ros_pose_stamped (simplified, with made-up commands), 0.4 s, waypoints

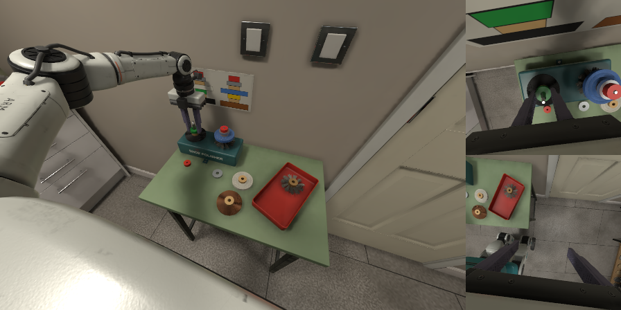R 320 -312 373, 0 0 -100, 0 -100 0, 128. L 585 394 119, 0 0 -100, 6 -100 0, 38. Base. Head 22 48. Camera 143 30 546, 62 25 -74, 38 -93 0
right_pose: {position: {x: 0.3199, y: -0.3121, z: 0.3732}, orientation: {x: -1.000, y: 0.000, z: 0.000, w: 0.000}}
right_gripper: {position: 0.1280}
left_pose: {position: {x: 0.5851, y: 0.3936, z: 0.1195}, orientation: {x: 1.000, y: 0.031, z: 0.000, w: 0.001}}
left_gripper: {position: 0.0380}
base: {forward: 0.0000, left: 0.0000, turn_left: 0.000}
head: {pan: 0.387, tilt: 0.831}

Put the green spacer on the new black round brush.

left_pose: {position: {x: 0.5852, y: 0.3937, z: 0.1170}, orientation: {x: 1.000, y: 0.031, z: 0.002, w: 0.001}}
left_gripper: {position: 0.0610}
base: {forward: -0.0002, left: 0.0000, turn_left: 0.000}
